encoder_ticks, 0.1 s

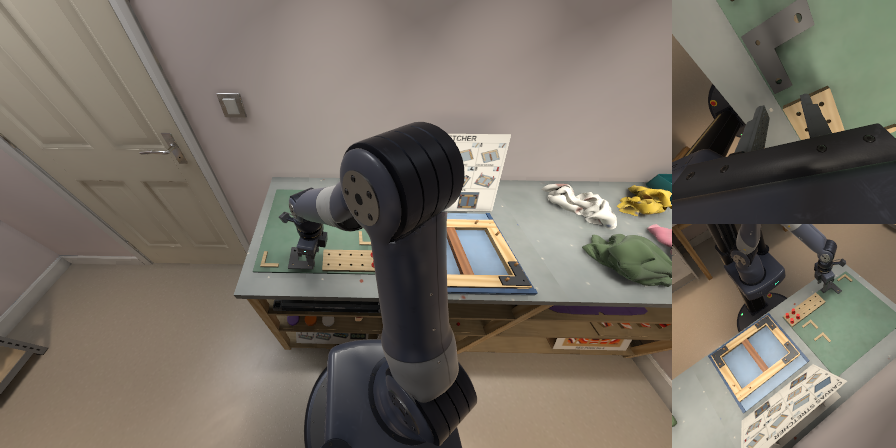R joints -34 33 96 0 51 -45, 403 235 80, 0 0 -100, 98 -18 0, 42. Torso joints 519. Base. Camera 18 156 682, 65 1 -76, 2 -100 0
1657,2420,3141,2047,2630,1531,42,519,0,0,2048

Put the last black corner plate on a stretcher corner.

1617,2466,3095,2053,2626,1471,42,519,0,0,2048
